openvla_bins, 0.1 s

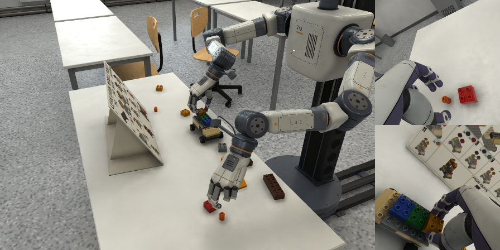R 55 -61 1238, 3 85 53, -92 22 -31, 25, tips 15 26 124, 24 66 126, 7 67 125, -10 41 57, -22 41 51. L 97 201 853, 3 84 54, 63 -44 65, 43, tips 15 -18 124, 23 -76 126, 6 -76 125, -10 -40 66, -22 -39 60. Base. Camera 1455, -2 -85 -53

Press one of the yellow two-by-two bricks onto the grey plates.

128 128 128 128 128 128 29 128 128 128 128 128 128 128 128 128 128 129 127 128 128 128 128 132 126 128 127 127 115 128 128 128 128 128 128 128 128 128 128 128 128 128 128 128 128 128 128
